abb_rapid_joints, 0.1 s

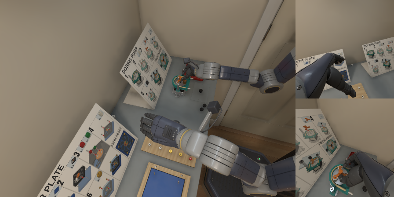R joints 5 19 -28 90 -35 -89 110, 552 -204 920, 51 7 -86, 14 -99 0, 14, tips 15 26 124, 16 67 126, 7 44 72, -10 40 66, -22 39 59. L joints 12 25 6 116 31 -88 9, 524 194 1106, 30 -47 -83, -95 -11 -29, 96, tips 15 12 123, 21 -106 124, 4 -106 125, -13 -107 122, -28 -104 102. Torso joints 654. Base. Camera 416 454 1635, 30 -51 -81, -92 -38 -9
T_ROB_R: MoveAbsJ [5.4,19.0,-28.4,90.3,-34.7,-89.0,110.4], vmax, fine, tool0;
T_ROB_R: g_MoveTo 14.2;
T_ROB_R: Set_thumb [15.3,26.4,124.0];
T_ROB_R: Set_index [15.7,67.4,125.5];
T_ROB_R: Set_middle [6.7,43.7,72.4];
T_ROB_R: Set_ring [-10.2,40.2,65.8];
T_ROB_R: Set_little [-21.7,39.4,59.5];
T_ROB_L: MoveAbsJ [12.0,25.1,5.6,116.0,30.9,-87.8,9.1], vmax, fine, tool0;
T_ROB_L: g_MoveTo 96.0;
T_ROB_L: Set_thumb [15.0,12.0,123.1];
T_ROB_L: Set_index [21.1,-105.6,124.2];
T_ROB_L: Set_middle [4.0,-106.2,125.3];
T_ROB_L: Set_ring [-12.6,-106.9,121.5];
T_ROB_L: Set_little [-28.1,-104.4,102.2];
Set_torso [654.3];
Set_base [0.0,0.0,0.0];

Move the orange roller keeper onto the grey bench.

T_ROB_R: MoveAbsJ [5.0,19.7,-28.2,87.0,-34.5,-86.9,112.0], vmax, fine, tool0;
T_ROB_R: g_MoveTo 14.5;
T_ROB_R: Set_thumb [15.5,25.7,124.0];
T_ROB_R: Set_index [15.6,67.2,125.5];
T_ROB_R: Set_middle [6.6,43.9,73.2];
T_ROB_R: Set_ring [-10.2,40.2,66.1];
T_ROB_R: Set_little [-21.5,39.4,59.5];
T_ROB_L: MoveAbsJ [12.0,25.1,5.6,116.0,31.0,-87.8,9.0], vmax, fine, tool0;
